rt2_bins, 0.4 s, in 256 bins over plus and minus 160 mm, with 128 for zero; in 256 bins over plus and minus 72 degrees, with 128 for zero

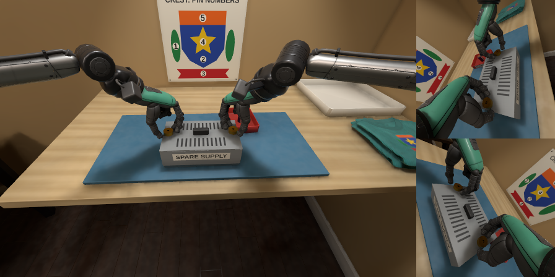R 534 -97 99, 0 -3 -100, 82 57 -2, 33, tips 14 23 124, 24 70 126, 6 71 126, -10 40 64, -21 39 58. L 530 85 99, 0 0 -100, -60 80 0, 32, tips 15 -23 124, 24 -71 126, 6 -71 125, -10 -40 64, -22 -40 57. Base. Head -3 33. Camera 150 -4 392, 76 -4 -65, -5 -100 1

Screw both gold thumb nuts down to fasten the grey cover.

0 127 128 128 128 129 198 168 128 128 128 127 128 128 128 128 128 128 128 129 128 128 129 128 128 127 128 129 197 169 128 128 128 128 129 128 128 128 128 128 128 129 128 128 129 128 128 128 128 128
